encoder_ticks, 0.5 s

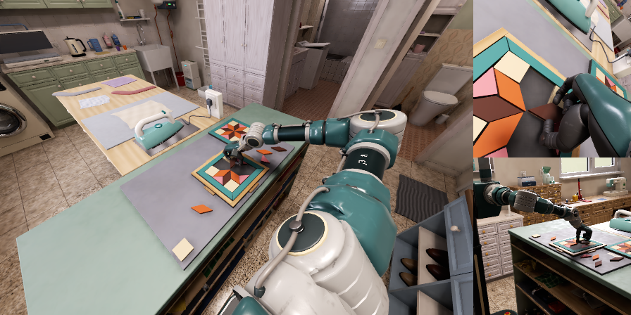R joints 43 93 -65 105 73 -34 20, 463 -444 40, -1 -1 -100, 100 3 -1, 17, tips 17 24 107, 17 68 108, 6 45 63, -10 42 56, -22 42 51. Torso joints 729. Base. Head -48 44. Camera 107 -68 574, 48 -54 -70, -75 -66 0
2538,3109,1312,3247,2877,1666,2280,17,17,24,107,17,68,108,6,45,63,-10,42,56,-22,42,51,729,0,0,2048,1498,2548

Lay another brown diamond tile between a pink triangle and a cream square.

2538,3109,1312,3242,2884,1668,2273,2,17,30,105,18,60,105,6,45,62,-10,42,57,-21,41,51,729,0,0,2048,1498,2548
